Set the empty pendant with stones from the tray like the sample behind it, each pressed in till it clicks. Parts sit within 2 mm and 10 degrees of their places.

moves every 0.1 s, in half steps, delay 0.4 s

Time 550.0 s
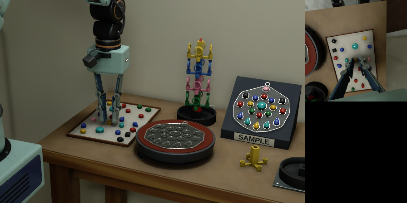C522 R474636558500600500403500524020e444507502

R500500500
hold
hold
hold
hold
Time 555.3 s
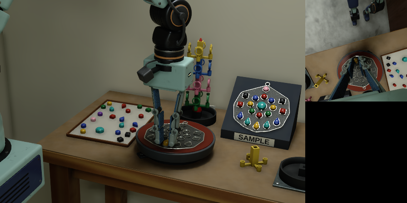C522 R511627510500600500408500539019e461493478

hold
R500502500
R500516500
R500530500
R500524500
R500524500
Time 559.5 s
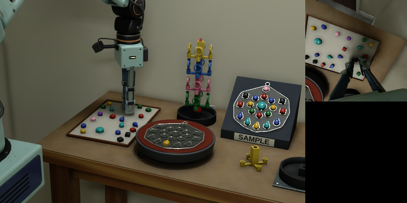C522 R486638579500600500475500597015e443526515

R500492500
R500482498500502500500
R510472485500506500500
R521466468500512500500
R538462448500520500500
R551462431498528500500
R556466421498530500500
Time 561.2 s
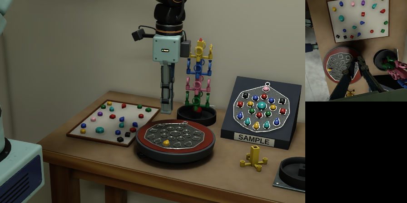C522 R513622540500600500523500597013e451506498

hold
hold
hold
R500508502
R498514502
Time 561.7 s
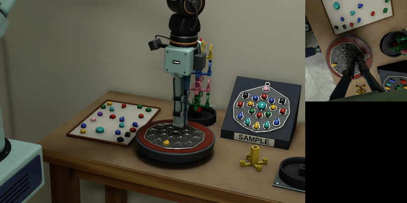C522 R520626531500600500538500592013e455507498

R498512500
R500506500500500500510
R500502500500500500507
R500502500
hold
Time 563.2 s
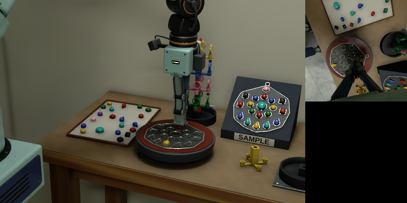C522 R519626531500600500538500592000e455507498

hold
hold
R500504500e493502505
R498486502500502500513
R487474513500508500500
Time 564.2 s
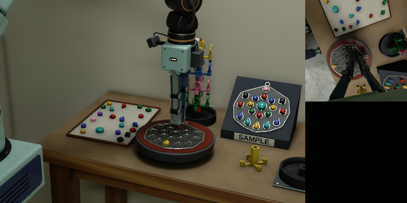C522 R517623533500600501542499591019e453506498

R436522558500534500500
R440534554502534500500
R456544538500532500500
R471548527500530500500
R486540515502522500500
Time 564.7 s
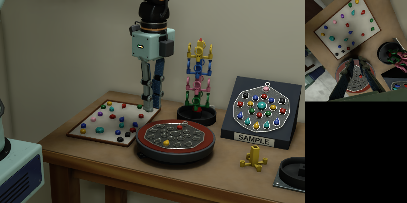C522 R501623548500600500567500574019e441507503

R496526504502514500500
R498514500
hold
R500500500
hold
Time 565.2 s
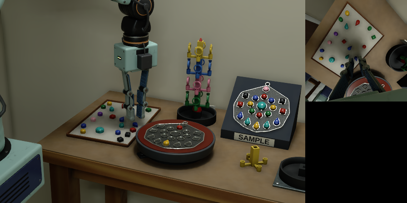C522 R492634556500600500584500554019e435516510

R500500500
R500510500
R500520500500502500500
R500518500
R500508502
R500502500
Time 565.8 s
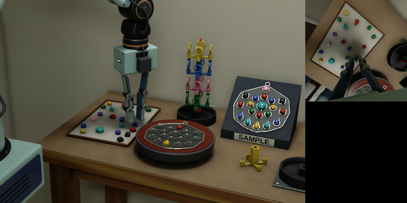C522 R492635556500600500585500553019e435516511

hold
R500500500500500500490
R500500500
hold
hold
hold
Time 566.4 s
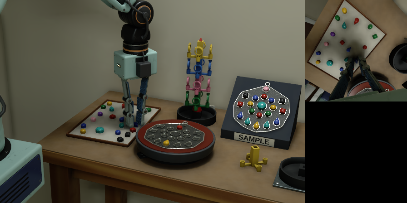C522 R492638557500600500585500553019e435518512

R500500500500500500496
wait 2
R500492500
R500484500500498500500
R500478498500490500500
R502474498500480500500
R505470494500470500500
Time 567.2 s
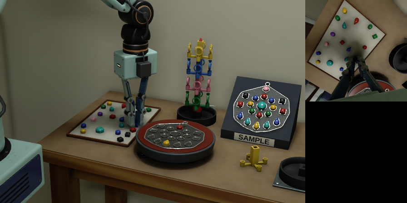C522 R492638557500600500585500553012e435517512

R507466489500464500500
R512466481498464500500
R516468478498462502500
R517474476500462502500
R519476472500462500500
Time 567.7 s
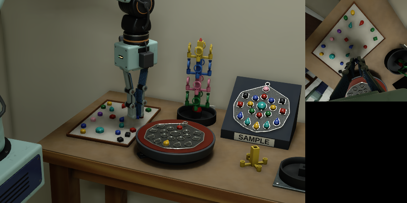C522 R492630555500600501572499570012e436512508

R521480470500462500500
R521484468500462500500
R521486468500464500500e514486481
R523486468498462500500
R523490468498462500500
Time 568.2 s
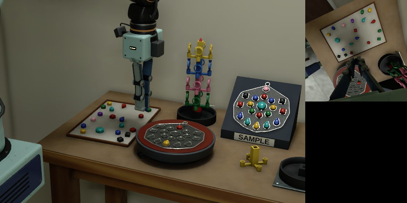C522 R497623549500600500545500589012e439506502

R524492466500462502500
R524494466500462502500
R524494466500462500500
R524496466500462500500
R522496466500464500500
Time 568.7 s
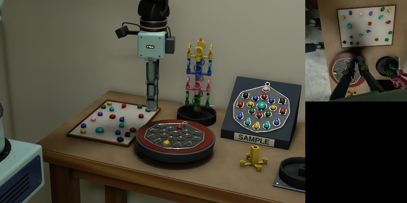C522 R503620540500600500511500599012e444501497

R522500466500462500500
R524500466500462500500
R524502466500462500500
R524502466500464500500
R524504466500462500500
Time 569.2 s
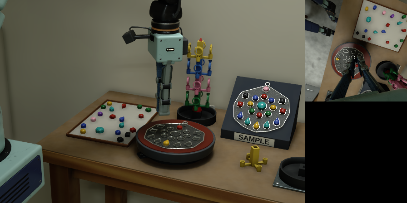C522 R509618530500600500475500597012e450498490

R524506466500462500500
R524508466500462500500
R521510468500462502500
R521514468500462500500
R521518470500464500500
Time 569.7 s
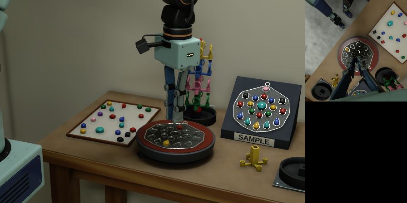C522 R517619520500600500439500579012e458496483

R517520476500462500500
R512520485500464500500
R507516493500472500500
R502512496500480500500
hold
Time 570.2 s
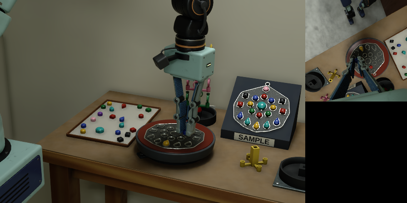C522 R522623512500600500417500556012e463496480

hold
R500500500500500500500
hold
hold
R500506500
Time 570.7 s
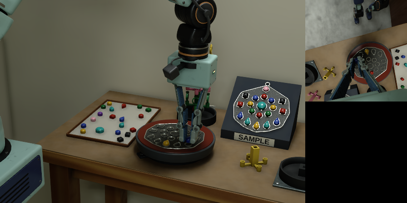C522 R523626511500600500407500538012e467497478

R500512500
R500510500
R500506500500500500510
R500502500500500500507
hold
R500500500
hold
R500492500
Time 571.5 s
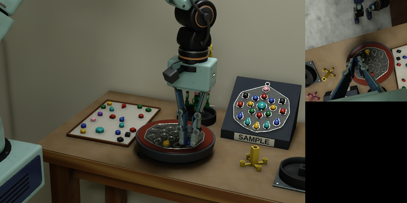C522 R523628511500600500407500538016e468498479

R500484500500500500481
R500486500
hold
hold
R500502500
R500516500
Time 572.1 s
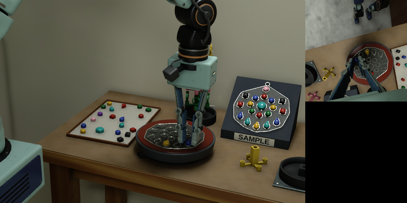C522 R523626511500600500407500538014e467497478

R500530500
R500524500
R500524500
hold
hold
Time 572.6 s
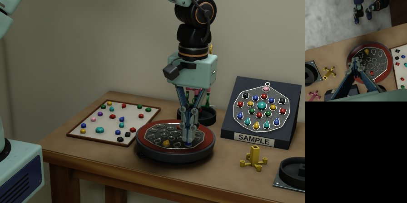C522 R523627511500600500407500538000e468498479

R500504500
R498484502500500500520
R490470515500506500500
R479464530500514500500
R464472555498522500500
R452480571498528500500
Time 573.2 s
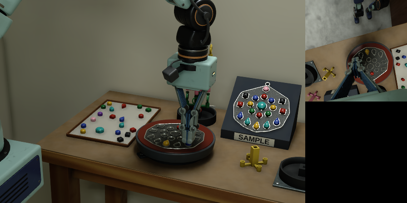C522 R523627511500600500408500538000e467497478

R443488583500532500500
R443494581500532500500
R443498581500532500500
R445500583500532500500e461518544
R445504581500530500500e461522544
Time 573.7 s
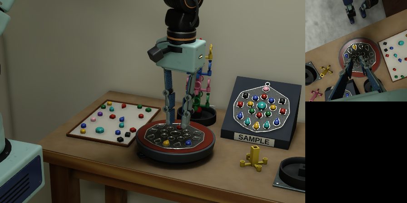C522 R516620522500600500415500552026e460495482

R445506583502530500500
R443510581502532500500
R445512581500532500500
R446516579500530500500
R445520581502532500500
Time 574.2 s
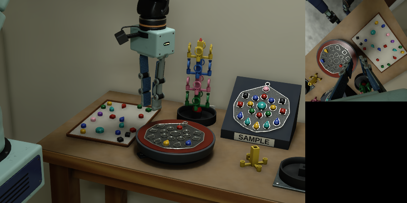C522 R499619546500600500436500577026e448501495

R446526579502532498500
R450532573500530498500
R457538562500528500500
R469540545502526500500
R483536526502520500500
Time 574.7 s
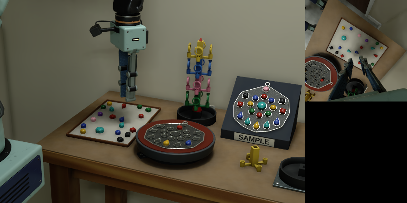C522 R483623569500600500462500593026e439512507

R493526513502514500500
R498514504
R500504500502502500500
hold
hold
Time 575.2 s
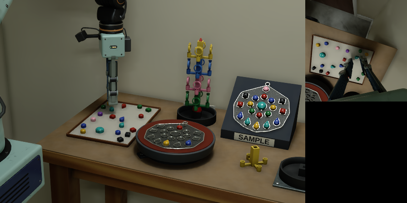C522 R475633581500600499485501599026e435524515

R500512500
R500520500
R500518500
R500508500
R500502500
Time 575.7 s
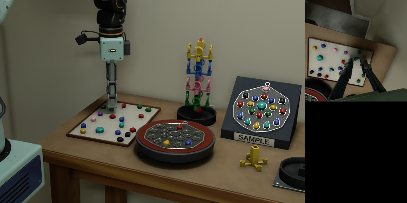C522 R474634582500600500487500599026e435523515

hold
R500500500500500500488
hold
hold
hold
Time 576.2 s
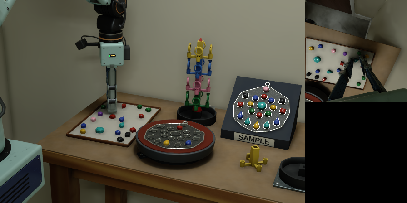C522 R474638582500600500487500599026e436525515

hold
R500500500500500500494
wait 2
R500492500
R502480498
R510468485500504500500
R520462466500508500500
R534460443500512500500
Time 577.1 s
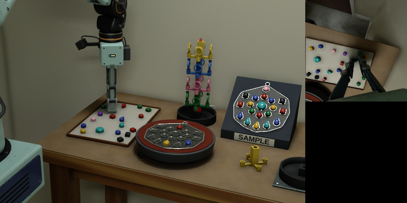C522 R474637582500600500487500599019e436525515

R546462424498516500500
R551466413498518500500
R554470409498518500500
R552474411498516502500
R556478407498518500500
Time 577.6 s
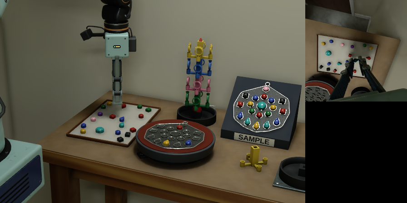C522 R480628572500600501494499600019e436516510

R556482409498518500500e513468467
R554486409498518500500e517474470
R554490409500518500500e521476468
R556492407500518500500
R556498407498518500500
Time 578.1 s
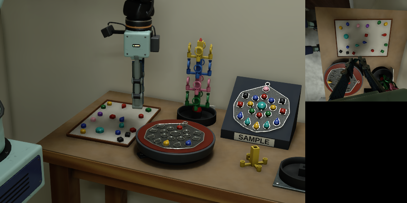C522 R495621547500600500511499599019e441503499

R554508411498518500500
R546520422498516500500
R536526439500514500500
R522528462500512500500
R510524485498508500500
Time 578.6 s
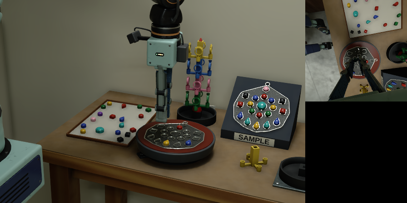C522 R510619522500600500528500596019e447496490

R500516496
R500506500500500498500
hold
hold
R500506502
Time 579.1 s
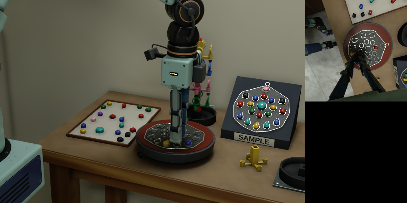C522 R517626510500600500538501592019e455498489

R500512500
R500510500
R500506500500500500510
R500502500500500500507
hold
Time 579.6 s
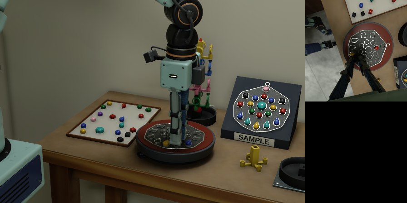C522 R517627510500600500538500592019e455499489

hold
hold
R498492498
R498484496500500500474
R498486498
hold
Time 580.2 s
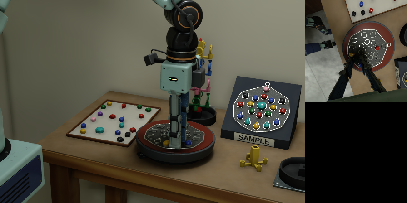C522 R517628510500600500538500592026e455499490

hold
R500504500
R500516500
R500530500
R500524498
